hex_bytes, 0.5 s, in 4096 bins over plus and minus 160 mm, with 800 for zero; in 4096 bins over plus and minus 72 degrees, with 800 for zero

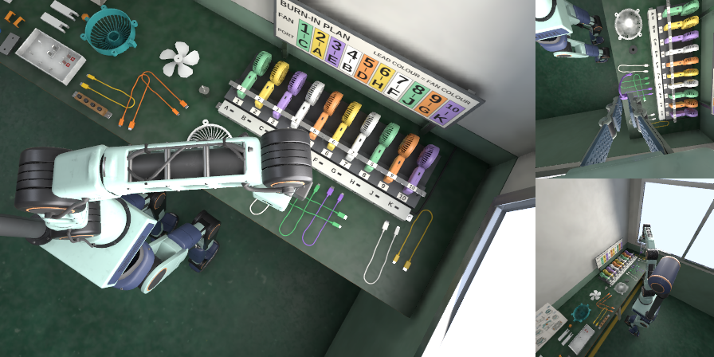R 8 742 126, -3 100 2, 46 -1 89, 15. Base. Camera 1232, -1 98 20, 100 1 0

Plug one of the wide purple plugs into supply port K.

800800800800800800FFF8006F0800
